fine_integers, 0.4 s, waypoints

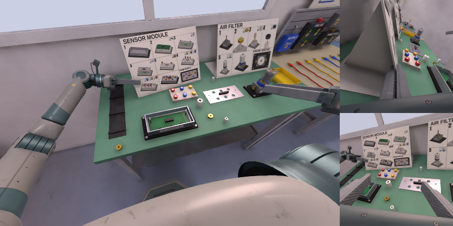R 338 -466 1080, 83 40 -38, 27 -89 -37, 128. L 699 -4 927, -3 -97 -26, -86 -11 50, 3. Camera 125 -22 1372, 57 -17 -80, -28 -96 0
33797,-46630,107996,-22846,-525,-13901,12800,69877,-427,92673,16310,-9523,6979,278

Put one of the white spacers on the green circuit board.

33788,-46631,107999,-22845,-537,-13914,12800,72043,1913,92662,15855,-10109,6505,16
